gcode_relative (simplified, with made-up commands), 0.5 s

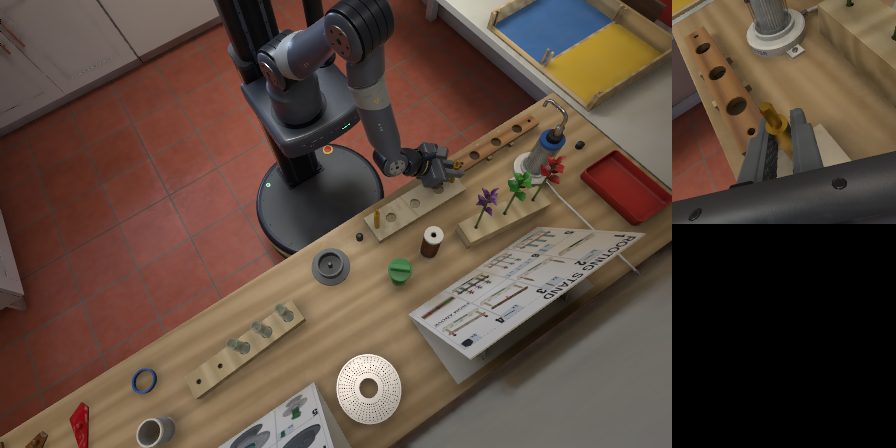R 480 247 880, 32 77 -55, 92 -38 0, 14. Base. Camera 820 -246 1815, -39 14 -91, 53 84 -10

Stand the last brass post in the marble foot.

G91 G1 X0.4 Y0.1 Z-0.5 A0.0 B0.0 C0.0 S31.1
